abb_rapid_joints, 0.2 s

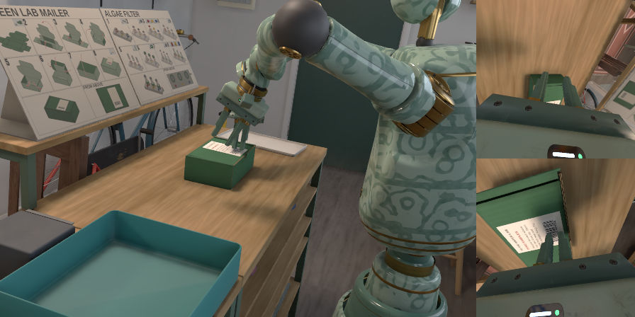R joints 115 14 -118 87 132 -66 -10, 515 -15 929, 0 20 -98, -100 -3 0, 11. L joints 133 43 -123 124 101 -76 15, 492 188 1008, 42 0 -91, 91 3 42, 30. Torso joints 289. Base. Camera 128 1212 1321, 28 -90 -32, -94 -33 11
T_ROB_R: MoveAbsJ [114.9,13.9,-118.3,87.2,131.6,-66.4,-10.3], vmax, fine, tool0;
T_ROB_R: g_MoveTo 11.5;
T_ROB_L: MoveAbsJ [132.9,43.2,-123.1,124.4,100.9,-75.9,14.6], vmax, fine, tool0;
T_ROB_L: g_MoveTo 29.6;
Set_torso [288.5];
Set_base [0.0,0.0,0.0];

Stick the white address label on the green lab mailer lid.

T_ROB_R: MoveAbsJ [120.0,16.3,-119.3,90.0,134.4,-68.6,-10.5], vmax, fine, tool0;
T_ROB_L: MoveAbsJ [133.0,43.0,-123.1,124.2,101.0,-75.9,14.5], vmax, fine, tool0;
Set_base [-0.1,-0.1,0.0];
